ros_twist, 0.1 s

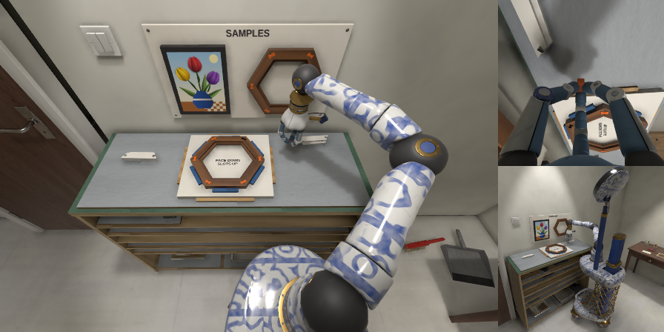R 583 -2 100, 6 1 -100, -80 60 -4, 4, tips 0 -11 146, 8 5 146, -8 4 146. Base. Head 0 52. Camera 16 151 662, 62 0 -78, 0 -100 0

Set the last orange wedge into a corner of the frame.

twist: {linear: {x: 0.081, y: 0.237, z: -0.001}, angular: {x: 0.10, y: -0.09, z: -0.60}}
gripper: {position: 0.000}
thumb: {thumb_x: 0.000, thumb_y: 0.000, thumb_z: 0.000}
index: {index_x: 0.000, index_y: 0.000, index_z: 0.000}
middle: {middle_x: 0.000, middle_y: 0.000, middle_z: 0.000}
cmd_vel: {linear: {x: 0.000, y: 0.000}, angular: {z: 0.00}}
head: {pan: 0.00, tilt: 0.00}
